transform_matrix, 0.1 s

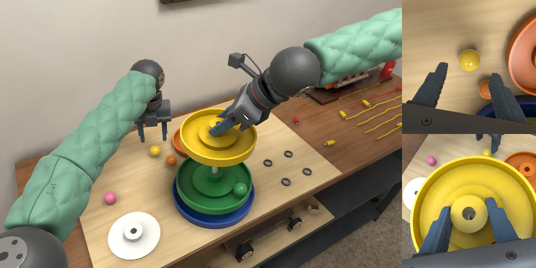R 639 -248 263, 58 21 -79, 34 -94 0, 43. L 869 -238 86, 0 0 -100, -64 -77 0, 54. Camera 346 165 686, 48 -57 -67, -75 -66 3
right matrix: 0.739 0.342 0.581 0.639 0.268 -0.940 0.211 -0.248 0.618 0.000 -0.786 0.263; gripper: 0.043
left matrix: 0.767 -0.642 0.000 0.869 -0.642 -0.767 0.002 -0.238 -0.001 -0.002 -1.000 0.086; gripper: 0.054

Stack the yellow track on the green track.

right matrix: 0.739 0.342 0.581 0.639 0.268 -0.940 0.212 -0.249 0.618 -0.002 -0.786 0.243; gripper: 0.032
left matrix: 0.768 -0.641 0.001 0.869 -0.641 -0.768 0.004 -0.238 -0.002 -0.003 -1.000 0.086
